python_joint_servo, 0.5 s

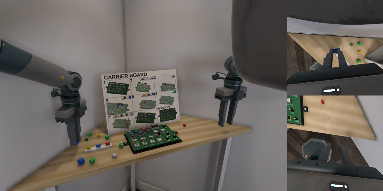R joints 35 53 -61 120 55 -90 59, 444 -285 98, 0 0 -100, 1 -100 0, 40. L joints 71 47 -105 87 -107 61 -75, 602 355 56, 3 4 -100, 84 -54 0, 19. Torso joints 866. Base. Camera -30 287 449, 89 -33 -32, -35 -94 0
right.servo_j([0.611, 0.917, -1.069, 2.096, 0.954, -1.563, 1.025])
right.gripper.move(0.040)
left.servo_j([1.230, 0.815, -1.833, 1.525, -1.876, 1.068, -1.302])
left.gripper.move(0.019)
torso.move(0.866)
base.move(0.000, 0.000, 0.000)

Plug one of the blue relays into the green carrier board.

left.servo_j([1.285, 0.594, -1.866, 1.618, -1.917, 1.144, -1.404])
left.gripper.move(0.000)
